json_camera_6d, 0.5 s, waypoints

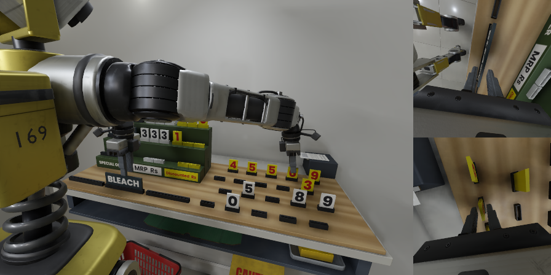R 346 124 799, 14 96 23, -28 26 -93, 22. L -275 113 688, -2 96 27, 28 -26 92, 22. Base. Camera 399, 2 -96 -28
{"right": {"position": [0.346, 0.124, 0.799], "rotation": [0.950, -0.070, -0.306, -0.279, 0.258, -0.925], "gripper": 0.022}, "left": {"position": [-0.275, 0.113, 0.688], "rotation": [-0.960, -0.096, 0.265, 0.281, -0.258, 0.925], "gripper": 0.022}, "base": [0.000, 0.000, 0.000]}

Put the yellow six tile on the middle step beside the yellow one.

{"right": {"position": [0.345, 0.123, 0.799], "rotation": [0.950, -0.070, -0.305, -0.278, 0.258, -0.925], "gripper": 0.000}, "left": {"position": [-0.275, 0.114, 0.688], "rotation": [-0.960, -0.096, 0.264, 0.281, -0.258, 0.925], "gripper": 0.022}, "base": [0.000, 0.000, 0.000]}
